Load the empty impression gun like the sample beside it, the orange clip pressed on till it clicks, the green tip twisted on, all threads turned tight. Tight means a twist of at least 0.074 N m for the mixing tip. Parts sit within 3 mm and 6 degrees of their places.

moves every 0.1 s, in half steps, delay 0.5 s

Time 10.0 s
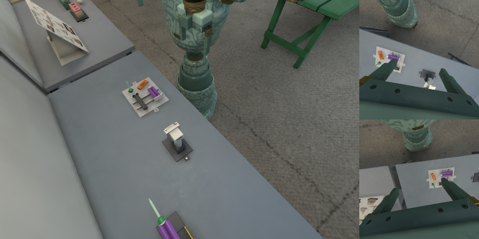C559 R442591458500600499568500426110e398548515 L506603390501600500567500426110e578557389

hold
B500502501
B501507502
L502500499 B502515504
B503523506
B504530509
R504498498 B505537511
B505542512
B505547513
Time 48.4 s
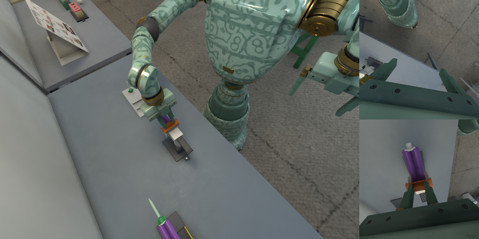C559 R481639328524595481580492560027e461598410 L585603321501600500579500439110e656558334

R503502495524500518500
R501502498527500520500
R500504500522500517500
R499508502512500510500
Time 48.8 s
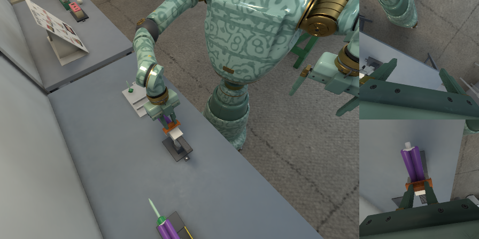C559 R482641328517596477580500560027e460599411 L585603321501600500579500439110e656558334

R499512502
R500518500
R500524500
R500526500
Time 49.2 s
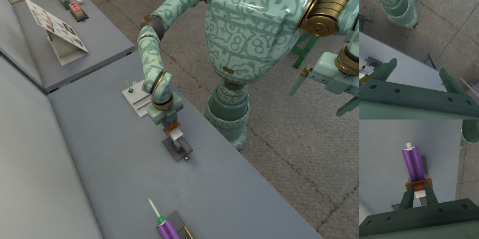C559 R482642327505600494580500560027e469592402 L586604321501600500579500439110e656557334

R500526500
R501526498
R501524498
R501516498
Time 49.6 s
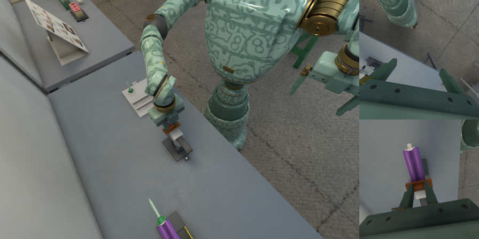C559 R482642327503600495580501560027e470591401 L586603322501600500579500439110e656557334

R501506498
R501498498
R500494500
R502492501
R502490501
hold
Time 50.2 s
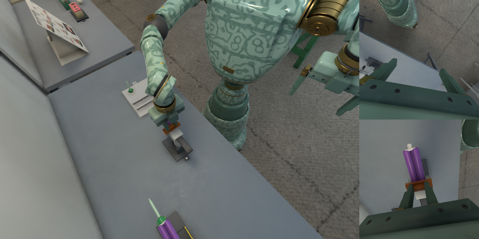C559 R482642327502600496580500560027e471591401 L586604321501600500579500439110e656558334

hold
hold
R500502500
R502506501498500499519
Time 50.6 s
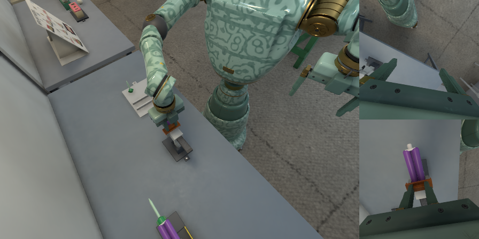C559 R482641327502600496580500560027e470591401 L585603321501600500579500439110e656558334

R502506501
hold
hold
R500496500
R500482500
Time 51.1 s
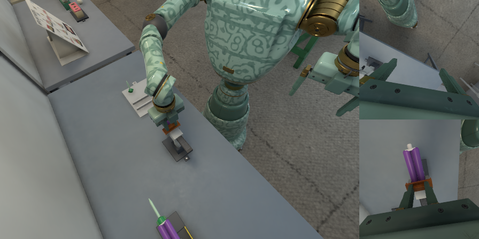C559 R482642327503600496580500560027e470591401 L585603321501600500579500439110e656557334

R498468503500500500504
R491464513500494500500
R479470525500486500500
R464482544502476501500
R450494563502466501500
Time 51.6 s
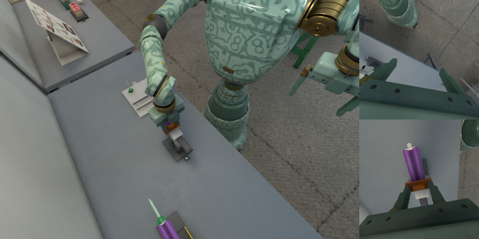C559 R482642327503600496580500560046e470590401 L585603321501600500579500439110e656558334

R436502580502456501500
R427504593500448500500
R421504599500446500500
R420506601502444501500
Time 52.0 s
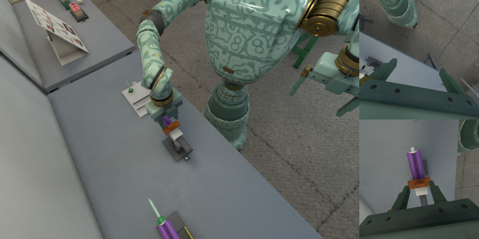C559 R479635331503600496576500565050e464587405 L586603321501600500579500439110e656558334

R421512599502442501500
R422518597502442501500
R424526598502442501500
R424532598502442501500
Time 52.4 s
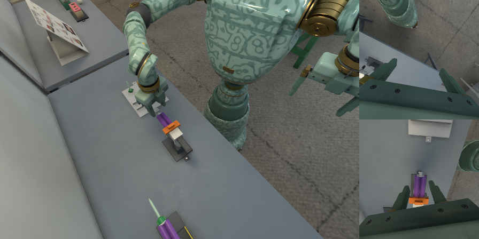C559 R466636347503600497551502586050e449586423 L585604321501600500579500439110e656558334

R425536597502442501500
R426536592502442501500
R426540592502444501500
R429542590502448501500
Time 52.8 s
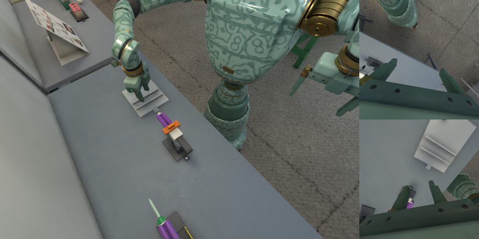C559 R449639367502600498513502599050e439586443 L585603321501600500579500439110e656558334

R438542581502456501500
R446540568502466501500
R460532550500480500500
R472524536499488502500
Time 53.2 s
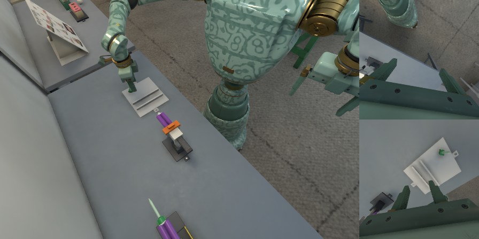C559 R434646387501600499471501596050e436586462 L585603321501600500579500439110e656558334

R483516522
R491510513502496501500
R496504507
hold
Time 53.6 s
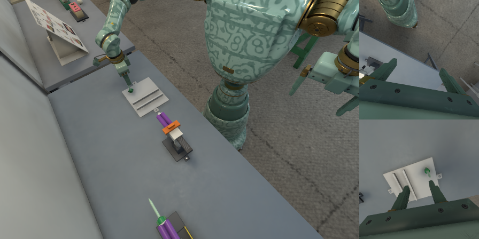C559 R421655402501600500445500583050e437588473 L585603321501600500579500439110e656558334

R499500502
hold
hold
hold
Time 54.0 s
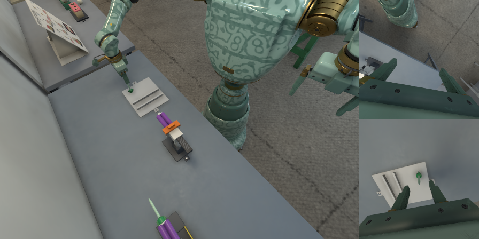C559 R418658407500600500441500581050e437589475 L585603321501600500579500439110e656558334

R500516500
R500536500
R503556499498500499500
R503568499497500501500
R502572501
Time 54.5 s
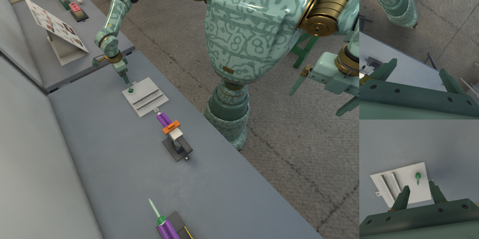C559 R417658407500600500441500581050e437589475 L585603321501600500579500439110e656558334

R503566499
R501552498
R500536500
hold
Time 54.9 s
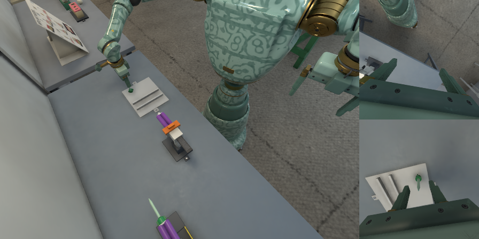C559 R417669407500600500441501581050e437593473 L585603321501600500579500439110e656558334

R502504501
hold
R500500500500500500466
hold
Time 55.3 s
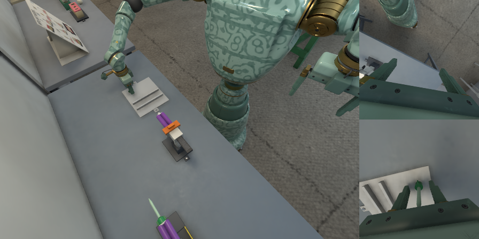C559 R417680406500600499441501581050e438598471 L585603321501600500579500439110e656558334

hold
hold
hold
R501498503500500500494
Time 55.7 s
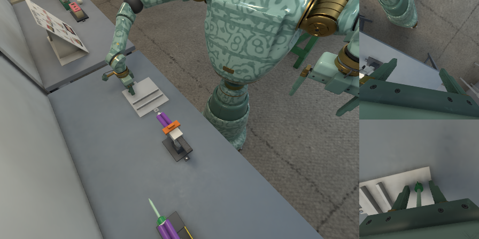C559 R418681406500600499441501581045e438599471 L585603321501600500579500439110e656558334

hold
hold
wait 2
R500480500497498501500
R501458498494496501500
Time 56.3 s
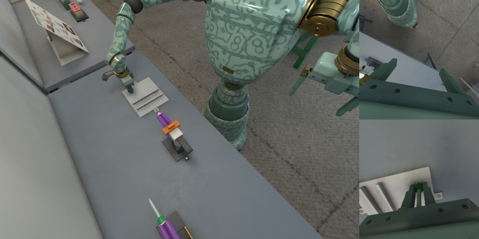C559 R418681406500600499441501581020e438599471 L585603321501600500579500439110e656558334

R504434493489492502500
R506424487482488502500
R515432474473482504500
R525450461463476505500
R538470446452466507500
R547482435442460508500
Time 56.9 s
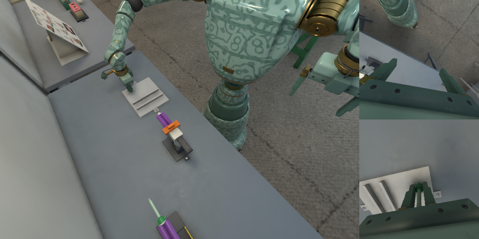C559 R418676406499600496440503580020e438595475 L585603321501600500579500439110e656558334

R554484428437458509500
R556484424434456510500
R559482424432454509500
R560480429432454509500
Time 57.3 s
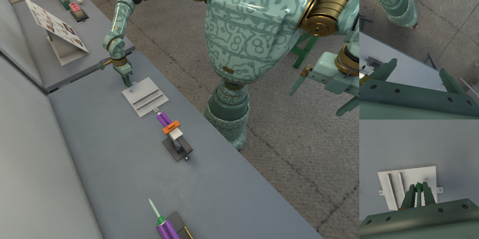C559 R421663400498597475429516568020e439593484 L585603321501600500579500439110e656558334

R557480434437458509500e512558496
R555482438439460510500e523590491
R556482439439460510500e536616481
R559480438434458510500
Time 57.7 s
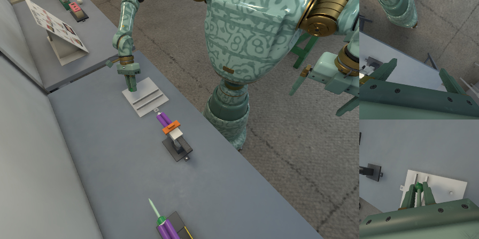C559 R433659385506577437411532532020e441596489 L585603321501600500579500439110e656558334

R561478439435458508500
R564478439435460508500
R561482439445466507500
R556486443458472506500
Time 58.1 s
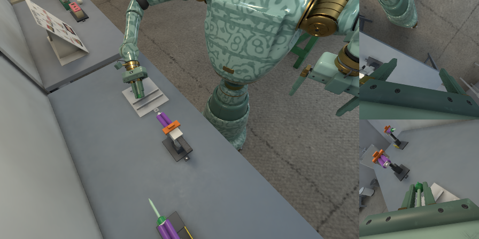C559 R444655372525545414405530488020e445612486 L585603321501600500579500439110e656558334

R543490456473482504500
R529494471486490503500
R515496484493496503500
R508498491
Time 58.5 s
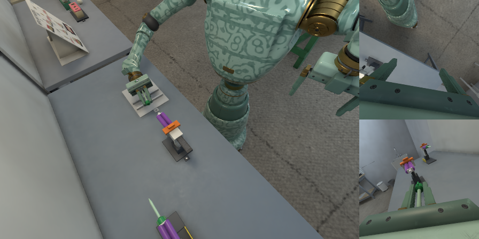C559 R458650358551504414414508449020e455634472 L585603321501600500579500439110e656558334

hold
R501500498
hold
R501498498
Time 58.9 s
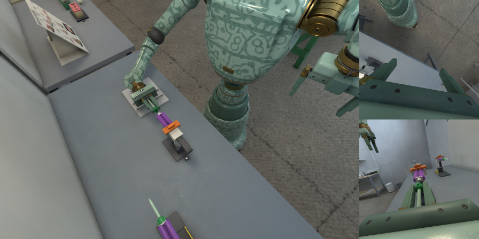C559 R464649351559494419419499441020e458637462 L585603321501600500579500439110e656557334

hold
hold
hold
R502496497497498501500
R504492493
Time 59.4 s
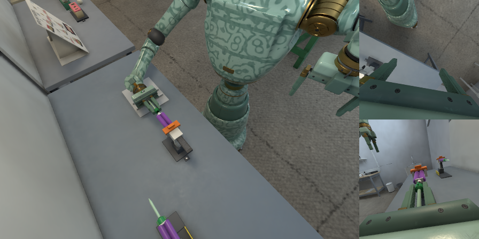C559 R465649350559494419419498441020e458637461 L585603321501600500579500439110e656558334

R507492490
R507492490
R505496492
R504498493
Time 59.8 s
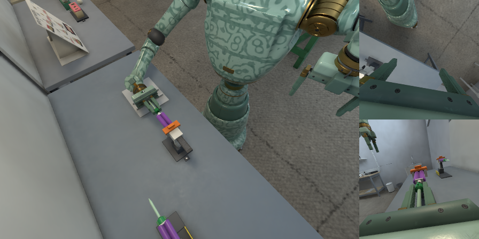C559 R465648349560493420420498440020e458637460 L585603321501600500579500439110e656558334

R506500494
R507498493
R508498491
R508498491
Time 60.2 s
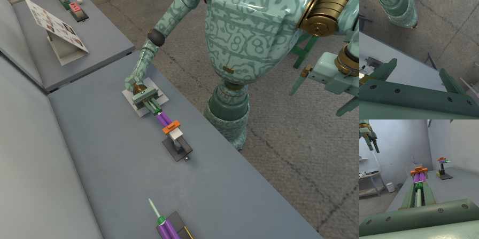C559 R466647347560493420420498440020e458637459 L585603321501600500579500439110e656558334

hold
R502500497502500497500
R502500497511498483500
R501500498523498468500
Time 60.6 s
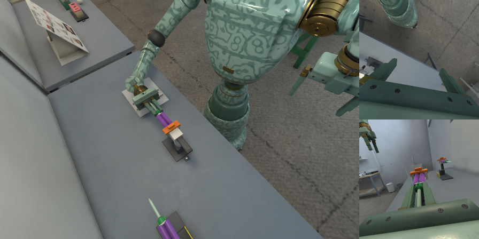C559 R468647346560493420420497440020e459638457 L585603321501600500579500439110e656558334

R501500498539496447500
R501500498552494431500
R501500498558494421500
R503498499563494414500
